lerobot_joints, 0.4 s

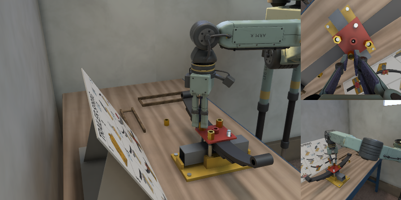R joints -60 113 89 91 68 91 -158, 749 108 133, 1 1 -100, 81 59 1, 17. Torso joints 583. Base. Camera 1268 666 515, -49 -78 -39, -84 54 -3
{"j1.pos": -59.5, "j2.pos": 112.7, "j3.pos": 88.8, "j4.pos": 90.9, "j5.pos": 67.8, "j6.pos": 90.7, "j7.pos": -157.9, "grip.pos": 14, "t1.pos": 582.6, "forward.pos": 0.0, "left.pos": 0.0, "turn_left.pos": 0.0}

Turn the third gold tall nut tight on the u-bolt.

{"j1.pos": -59.8, "j2.pos": 109.3, "j3.pos": 85.2, "j4.pos": 91.6, "j5.pos": 71.0, "j6.pos": 93.6, "j7.pos": -129.0, "grip.pos": 8, "t1.pos": 582.2, "forward.pos": 0.0, "left.pos": -0.1, "turn_left.pos": 0.0}
